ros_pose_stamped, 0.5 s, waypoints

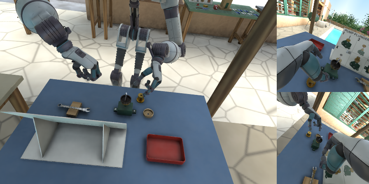R 742 -8 200, 1 1 -100, 1 100 1, 0, tips 23 43 134, 27 70 136, 9 55 84. L 634 229 126, 54 -55 -64, -71 -70 0, 47, tips 21 -12 153, 21 -104 155, 9 -55 92. Camera 1274 306 716, -71 -10 -69, -23 97 10
right_pose: {position: {x: 0.7425, y: -0.0077, z: 0.1999}, orientation: {x: 0.005, y: 1.000, z: 0.003, w: 0.006}}
right_gripper: {position: 0.0000}
right_thumb: {thumb_x: 0.0233, thumb_y: 0.0427, thumb_z: 0.1337}
right_index: {index_x: 0.0270, index_y: 0.0702, index_z: 0.1361}
right_middle: {middle_x: 0.0089, middle_y: 0.0548, middle_z: 0.0844}
left_pose: {position: {x: 0.6345, y: 0.2291, z: 0.1262}, orientation: {x: 0.836, y: -0.349, z: 0.390, w: 0.163}}
left_gripper: {position: 0.0465}
left_thumb: {thumb_x: 0.0209, thumb_y: -0.0122, thumb_z: 0.1534}
left_index: {index_x: 0.0212, index_y: -0.1037, index_z: 0.1550}
left_middle: {middle_x: 0.0088, middle_y: -0.0545, middle_z: 0.0924}

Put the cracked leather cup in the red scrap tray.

right_pose: {position: {x: 0.7427, y: -0.0074, z: 0.2004}, orientation: {x: 0.005, y: 1.000, z: 0.003, w: 0.006}}
right_gripper: {position: 0.0001}
right_thumb: {thumb_x: 0.0236, thumb_y: 0.0455, thumb_z: 0.1325}
right_index: {index_x: 0.0274, index_y: 0.0671, index_z: 0.1347}
right_middle: {middle_x: 0.0089, middle_y: 0.0548, middle_z: 0.0846}
left_pose: {position: {x: 0.6955, y: 0.1871, z: 0.1202}, orientation: {x: 0.836, y: -0.350, z: 0.390, w: 0.163}}
left_gripper: {position: 0.0440}
left_thumb: {thumb_x: 0.0209, thumb_y: -0.0150, thumb_z: 0.1534}
left_index: {index_x: 0.0212, index_y: -0.1024, index_z: 0.1550}
left_middle: {middle_x: 0.0088, middle_y: -0.0543, middle_z: 0.0919}
